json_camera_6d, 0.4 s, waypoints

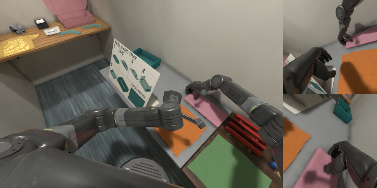R 341 10 779, 6 65 76, -57 -60 56, 44, tips 14 18 124, 21 77 125, 4 77 125, -13 77 122, -27 79 109. L 152 54 575, 3 36 93, -38 87 -32, 40, tips 15 -19 124, 21 -74 125, 4 -75 125, -13 -75 121, -27 -76 109. Base. Head 14 52. Camera 1443, 0 -61 -79
{"right": {"position": [0.341, 0.010, 0.779], "rotation": [-0.817, 0.469, -0.335, -0.573, -0.602, 0.556], "gripper": 0.044, "thumb": [0.014, 0.018, 0.124], "index": [0.021, 0.077, 0.125], "middle": [0.004, 0.077, 0.125], "ring": [-0.013, 0.077, 0.122], "little": [-0.027, 0.079, 0.109]}, "left": {"position": [0.152, 0.054, 0.575], "rotation": [0.925, 0.345, -0.160, -0.379, 0.867, -0.322], "gripper": 0.040, "thumb": [0.015, -0.019, 0.124], "index": [0.021, -0.074, 0.125], "middle": [0.004, -0.075, 0.125], "ring": [-0.013, -0.075, 0.121], "little": [-0.027, -0.076, 0.109]}, "base": [0.000, 0.000, 0.000], "head": [0.245, 0.909]}

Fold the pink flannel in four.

{"right": {"position": [0.343, 0.012, 0.778], "rotation": [-0.817, 0.470, -0.334, -0.573, -0.598, 0.560], "gripper": 0.029, "thumb": [0.015, 0.026, 0.123], "index": [0.021, 0.071, 0.125], "middle": [0.004, 0.072, 0.125], "ring": [-0.013, 0.071, 0.122], "little": [-0.027, 0.073, 0.109]}, "left": {"position": [0.152, 0.054, 0.575], "rotation": [0.925, 0.345, -0.160, -0.379, 0.867, -0.322], "gripper": 0.040, "thumb": [0.015, -0.020, 0.124], "index": [0.021, -0.074, 0.125], "middle": [0.004, -0.074, 0.125], "ring": [-0.013, -0.075, 0.121], "little": [-0.027, -0.077, 0.109]}, "base": [0.000, 0.000, 0.000], "head": [0.246, 0.909]}
